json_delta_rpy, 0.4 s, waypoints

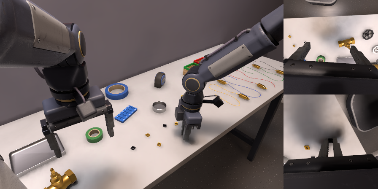R 474 -173 16, -1 7 -100, -92 40 3, 12. L 437 164 204, 0 0 -100, 0 100 0, 110. Camera 100 189 540, 73 -38 -57, -47 -88 -3

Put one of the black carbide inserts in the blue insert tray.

{"right": {"position": {"x": 34.2, "y": 19.7, "z": 29.5}, "rotation": {"roll": 0.0, "pitch": -0.4, "yaw": -21.5}, "grip": 0.08}, "left": {"rotation": {"roll": 0.0, "pitch": -0.1, "yaw": 0.0}}}
